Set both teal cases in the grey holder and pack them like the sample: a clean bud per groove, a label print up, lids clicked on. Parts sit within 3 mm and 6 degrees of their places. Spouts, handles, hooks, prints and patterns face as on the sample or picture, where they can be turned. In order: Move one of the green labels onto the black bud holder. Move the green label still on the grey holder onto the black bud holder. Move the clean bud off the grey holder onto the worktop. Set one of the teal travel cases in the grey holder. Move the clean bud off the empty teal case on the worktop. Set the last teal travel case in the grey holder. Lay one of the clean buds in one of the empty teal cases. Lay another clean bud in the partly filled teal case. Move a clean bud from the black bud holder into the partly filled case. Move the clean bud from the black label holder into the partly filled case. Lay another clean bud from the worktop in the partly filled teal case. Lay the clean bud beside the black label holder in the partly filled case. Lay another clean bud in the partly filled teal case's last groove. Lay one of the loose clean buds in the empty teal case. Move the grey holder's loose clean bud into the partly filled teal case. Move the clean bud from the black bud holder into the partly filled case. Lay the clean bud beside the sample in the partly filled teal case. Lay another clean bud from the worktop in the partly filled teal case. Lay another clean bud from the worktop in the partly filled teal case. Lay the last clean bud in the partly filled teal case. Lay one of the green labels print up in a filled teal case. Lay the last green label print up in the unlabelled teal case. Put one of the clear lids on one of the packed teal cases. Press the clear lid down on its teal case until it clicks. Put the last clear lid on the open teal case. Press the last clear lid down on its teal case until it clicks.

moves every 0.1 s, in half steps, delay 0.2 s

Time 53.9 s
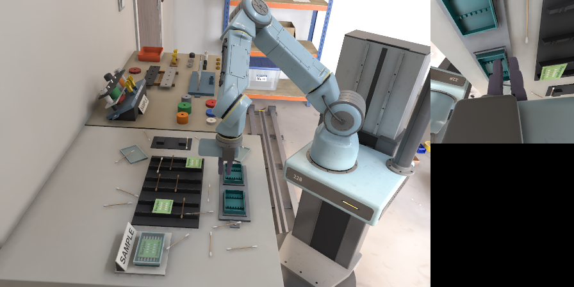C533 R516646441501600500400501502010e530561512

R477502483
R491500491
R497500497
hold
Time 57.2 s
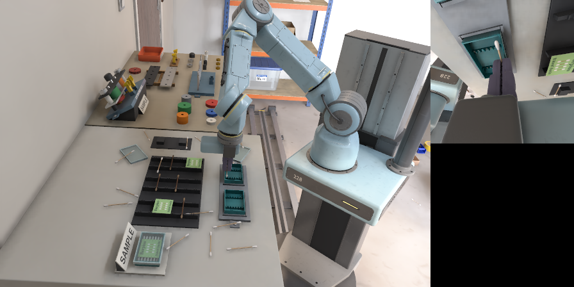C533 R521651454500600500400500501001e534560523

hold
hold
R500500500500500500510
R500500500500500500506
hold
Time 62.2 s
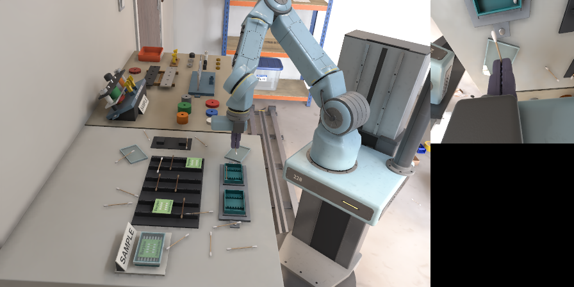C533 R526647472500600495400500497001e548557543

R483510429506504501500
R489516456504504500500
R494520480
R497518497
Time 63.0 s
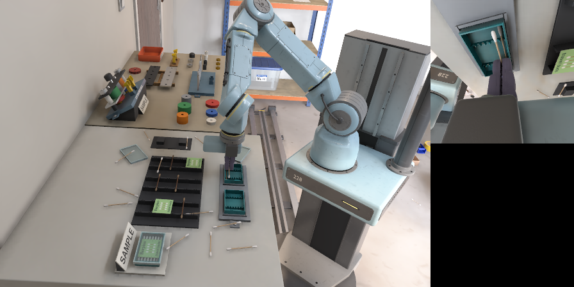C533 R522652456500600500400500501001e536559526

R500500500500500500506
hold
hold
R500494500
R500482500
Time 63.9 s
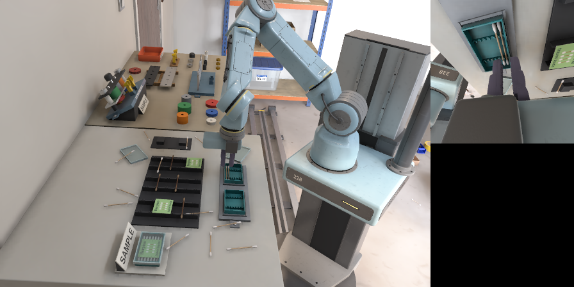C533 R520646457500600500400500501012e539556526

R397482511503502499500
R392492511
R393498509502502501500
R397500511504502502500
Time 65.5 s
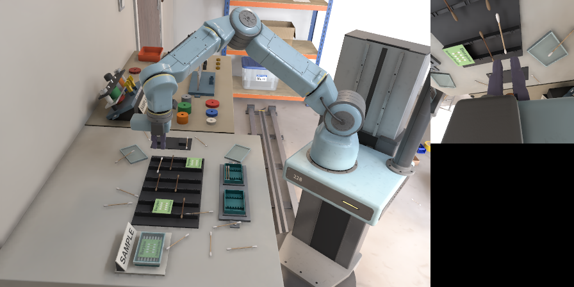C533 R473642462500600504400500504012e526568517

R502548501
R502534501
R500522500
R500510500
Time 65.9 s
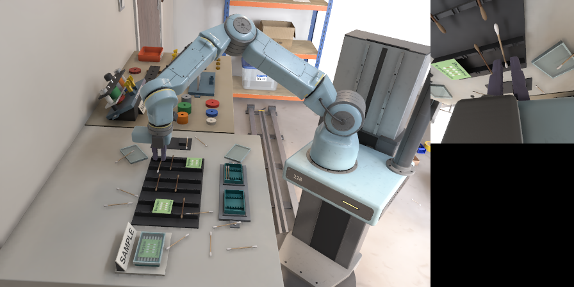C533 R473652462500600504400500505012e523574518

hold
hold
hold
R500500500500500500488
hold
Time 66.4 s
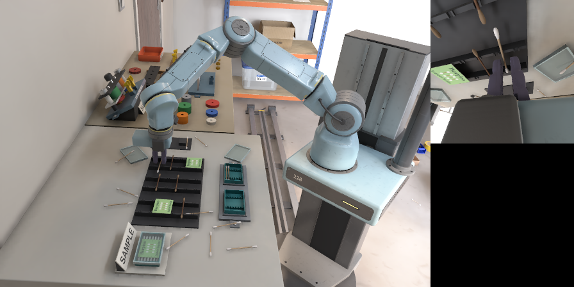C533 R473653462500600504400500505012e523574518

hold
hold
hold
hold
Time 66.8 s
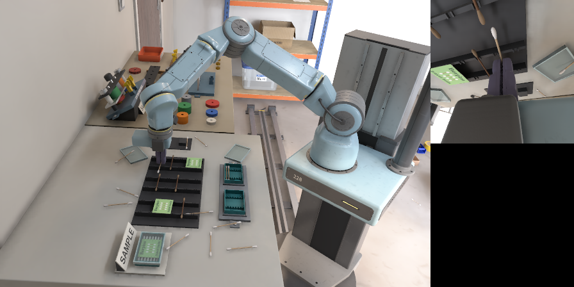C533 R473653462500600504400500505001e523574518

R502498501
R502490501
R504478500
R521468496
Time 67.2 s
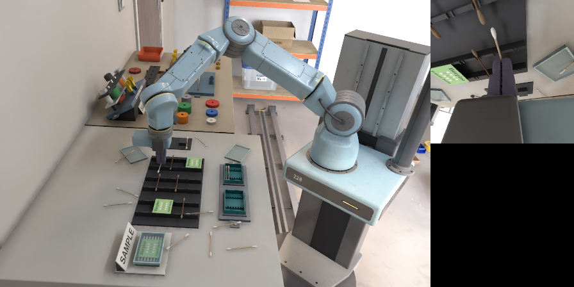C533 R473653463500600504400500505001e523574518

R542468495498498499500
R567480492
R587492491498498499500
R597498488498498499500
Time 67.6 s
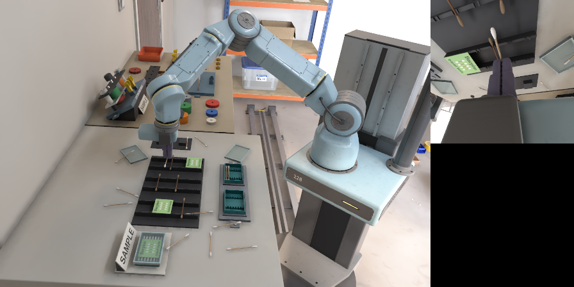C533 R482647461500600503400500504001e528568521

R598500491498498499500
R599500489498498499500
R597500488496498498500
R590502490e518486514
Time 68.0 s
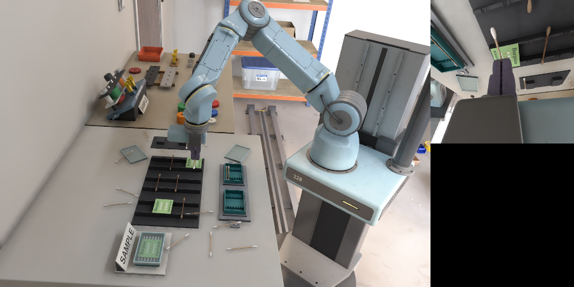C533 R503646459500600502400500503001e534561525

R583506491498498499500
R567514492
R546522494498500499500
R523524497498500499500
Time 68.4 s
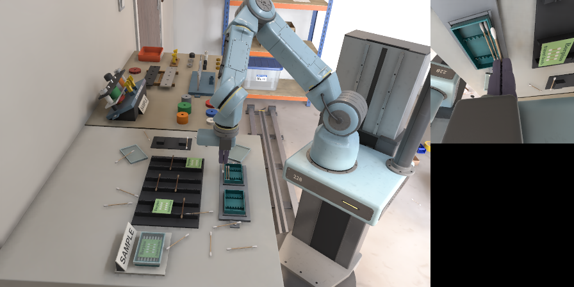C533 R521648457500600501400500501001e537558526

R507520499
R500512500
hold
hold
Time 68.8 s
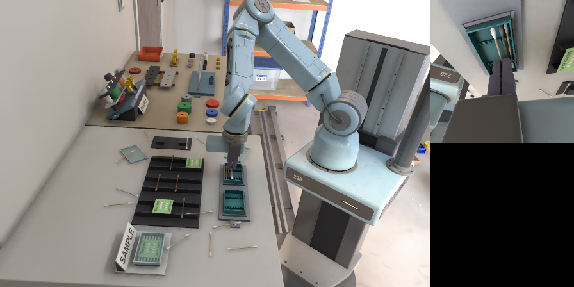C533 R524652456500600500400500501001e535560526

hold
R500500500500500500510
hold
R500494500
R500484500
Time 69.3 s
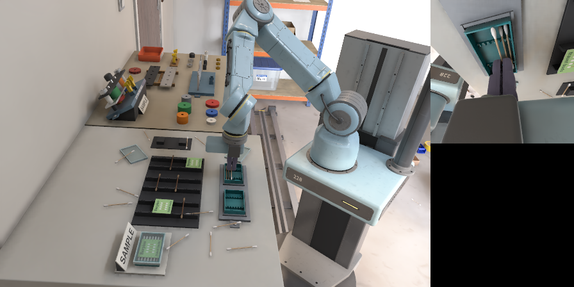C533 R524652456500600500400500501012e535560526

R490474509
R473472525500498500492
R455478543
R437488557
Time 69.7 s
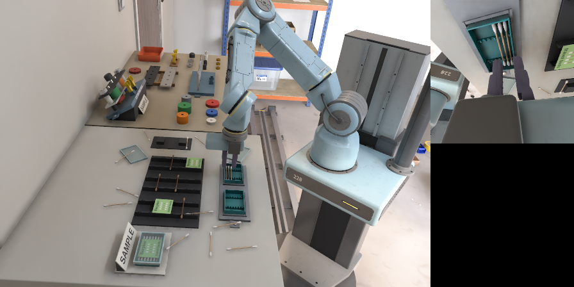C533 R523648458500600500400500501016e539557529

R430496565500498500500
R427500570
R430500569
R432500564502498501500
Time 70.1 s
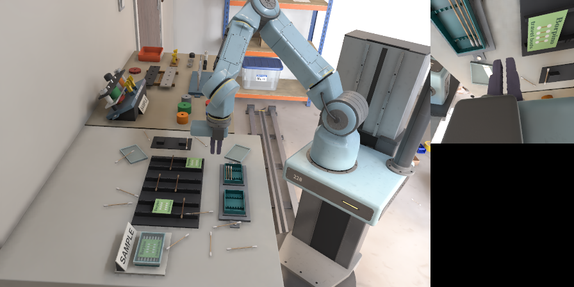C533 R509646471500600500400500500006e542559537

R441500555
R451500546500498500500
R465500535
R477500523
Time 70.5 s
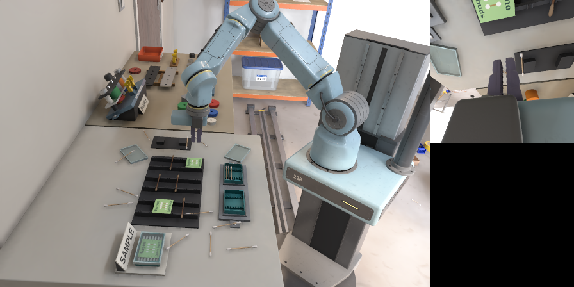C533 R495646484500600500400500499006e543562542

R486500511
hold
hold
R500500500
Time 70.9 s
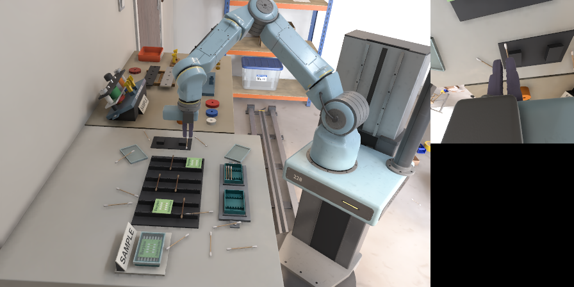C533 R490646489500600500400500498006e542563543

hold
R500510500500500500508
R500530500e488522508
R500544500500498500500
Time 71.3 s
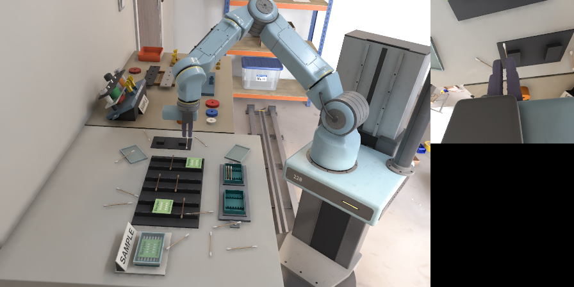C533 R490646489500600500400500498006e542564543

R500548500
R501538498
R500524500
R500512500
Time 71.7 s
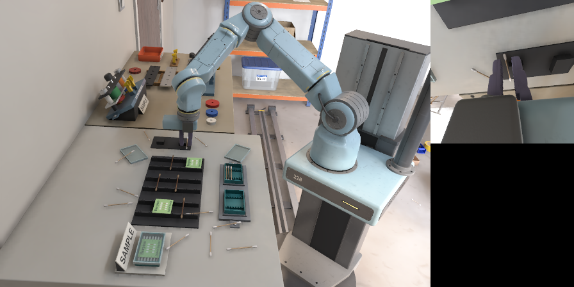C533 R490656488500600500400500497014e538570544

hold
hold
R500502500500500500486
hold
hold
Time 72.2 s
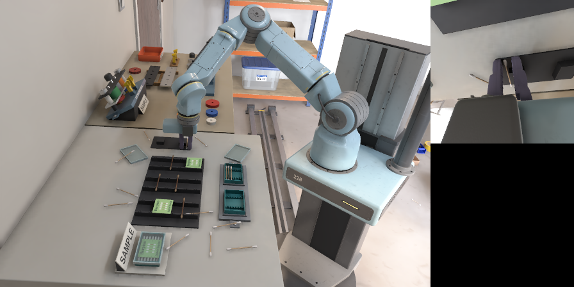C533 R490657488500600500400500497014e538570544

hold
hold
hold
R500500500
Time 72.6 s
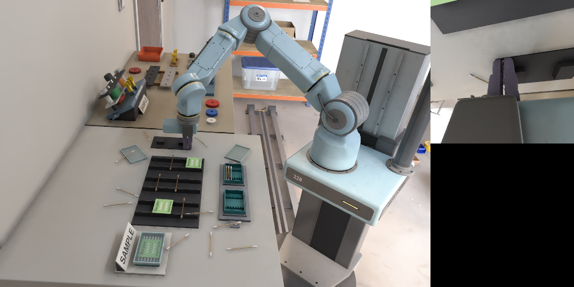C533 R490657488500600500400500497003e538570544

R500490500
R501476498
R512460488
R524456471
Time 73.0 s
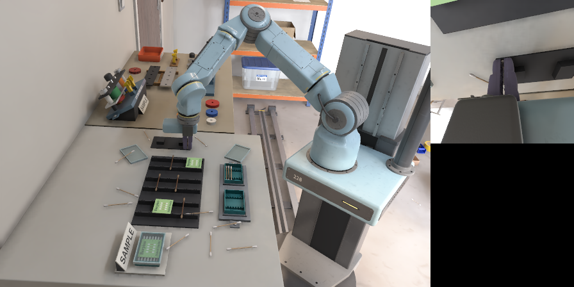C533 R490656488500600500400500497003e539569544

R545464448500502500500
R560482430
R566492420500502500500
R570498417
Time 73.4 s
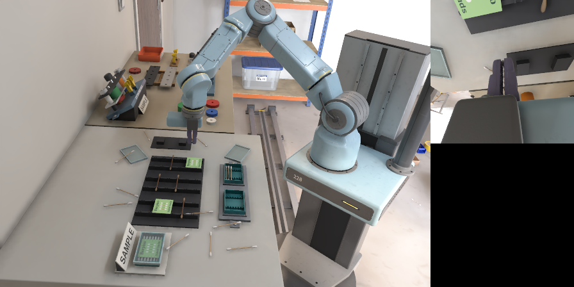C533 R497648480500600500400500498003e541562540

R570500417500502500500
R568500421500504500500e478494451
R565500424
R560502428
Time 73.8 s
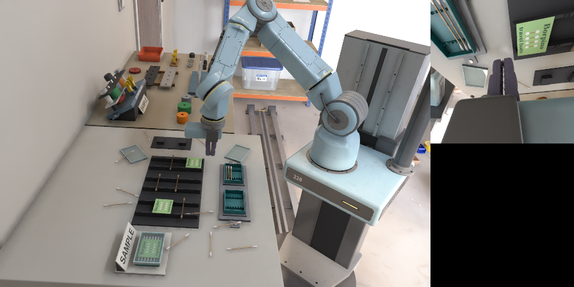C533 R512647462499600500400499500003e537559529

R548510441498502499500
R537516455
R519520478
R506522492
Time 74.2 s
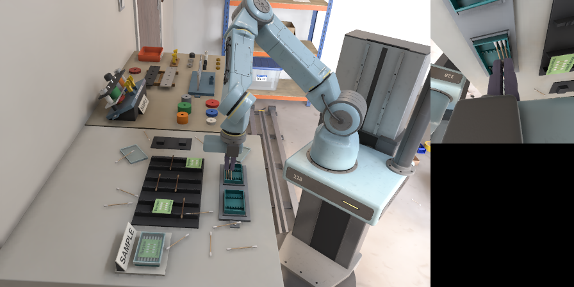C533 R524649448500600500400500501003e533559519

R500514500
R500504500
hold
hold
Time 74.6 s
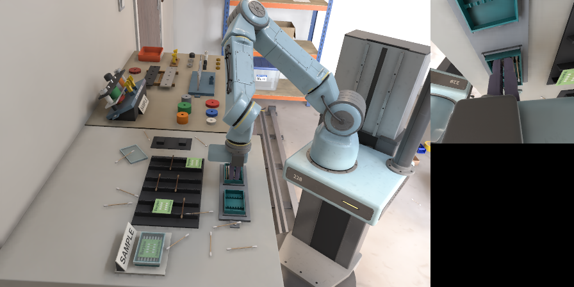C533 R526652446500600499400500501003e531561517

R500500500500500500510
R500500500500500500504
hold
hold
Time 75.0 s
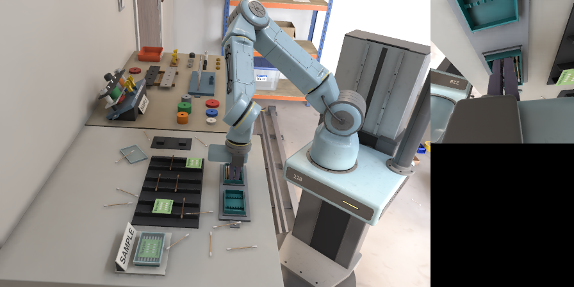C533 R526652446500600499400500501010e531561517

R500498500
R500488500500498500500
R498478505500496500500
R489476526500488500500
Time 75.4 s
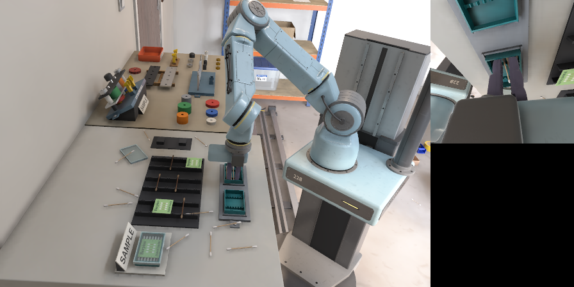C533 R526651446500600499400500501010e531560517

R478478549500482500500
R468486571500476500500
R460494585502470501500
R454500593503468499500
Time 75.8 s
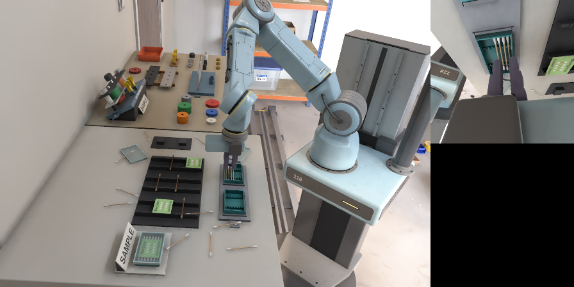C533 R522646456500600499401500488010e537558527

R455500596501468498500
R455500596500468500500
R456500594500468500500e533514563
R458500589500468500500e530516555
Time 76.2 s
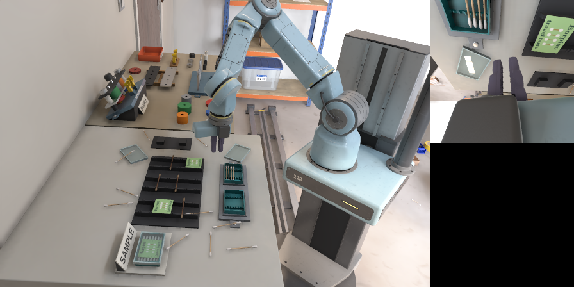C533 R512646476500600500406500465010e545559541

R462502581500472500500e527512543
R467500569502476501500e523508532
R476500555502482501500
R483500538500486500500
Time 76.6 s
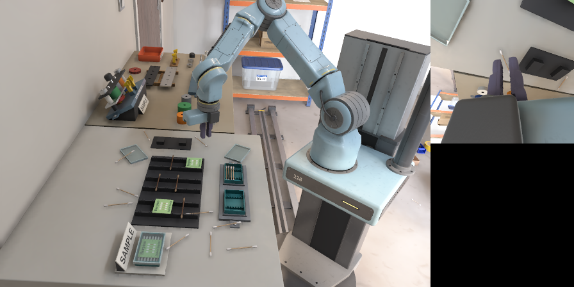C533 R504646494500600500416500446010e551562552

R489500524500492500500
R493500510500496500500
hold
R500500500
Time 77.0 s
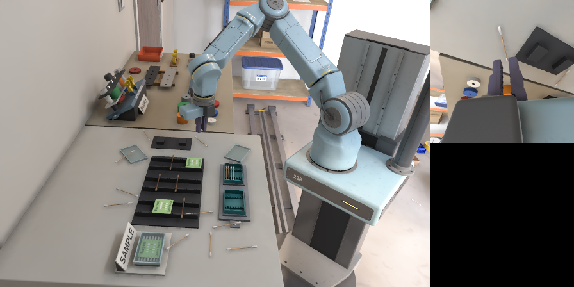C533 R501646500500600500420500440010e553563554

hold
R500504500
R500520500
R500538500
R500546500
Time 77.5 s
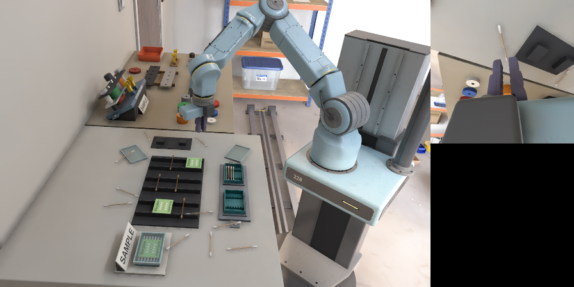C533 R501648500500600500420500440010e552564554

R500544500
R500532500
R500518500
R500508500
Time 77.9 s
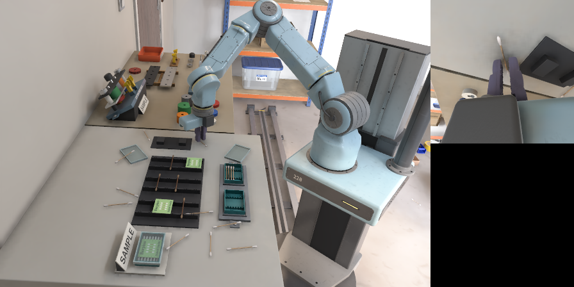C533 R501657500500600500420500440010e548569555

hold
R500502500
hold
R500502500502500501495
R500502500502500501495
R500502500500500500490
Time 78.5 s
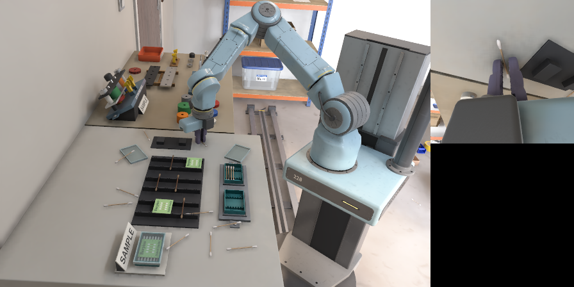C533 R501658500500600500420500440010e548569555

hold
hold
hold
R500500500
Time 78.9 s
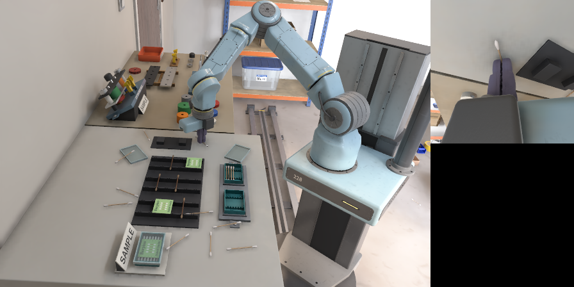C533 R501658500500600500420500440001e548569555

R500492500500502500500
R502478496500504500500
R509462484500512500500
R519456467500520500500
R534462443500526500500
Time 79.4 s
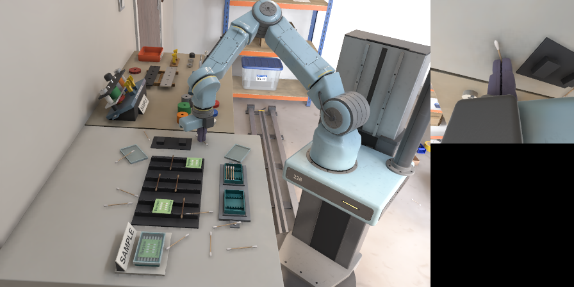C533 R501655500500600500419500442001e549566554

R545474424500530500500
R550486413500532500500
R551494409498532499500e470490454
R551500411498532499500e466496452
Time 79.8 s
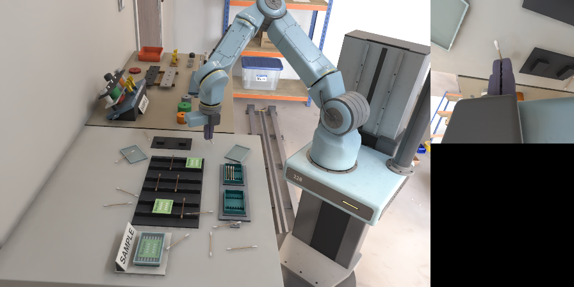C533 R509647486499600500408500460001e548560546

R550502413500532500500e466494443
R549500415500532500500
R545502424500530500500
R537508437498524499500
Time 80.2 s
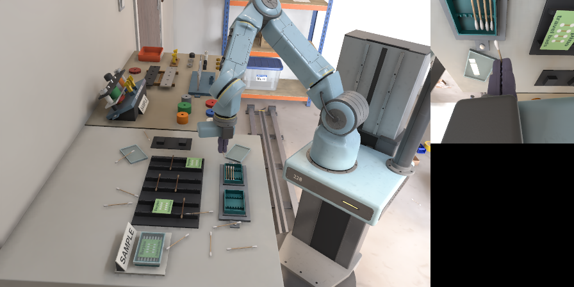C533 R520647467500600500401500483001e541558534

R527516453498518499500
R513520475500512500500
R504520491
R500512500
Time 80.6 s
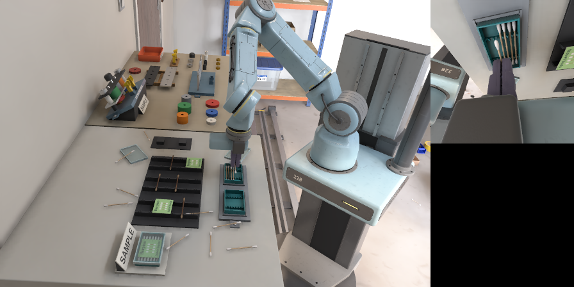C533 R527650454500600500400500500001e535559524

hold
hold
hold
R500502500
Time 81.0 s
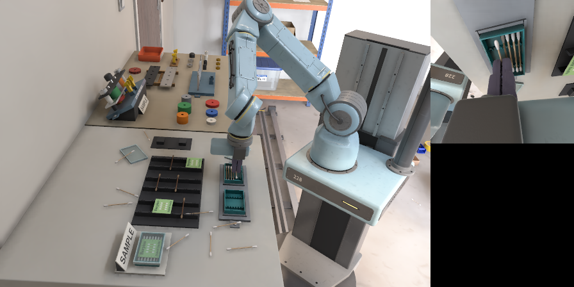C533 R527652454500600500400500501001e535560524

R499504497498502499500
R499508497
R500512500500500500500
hold
hold
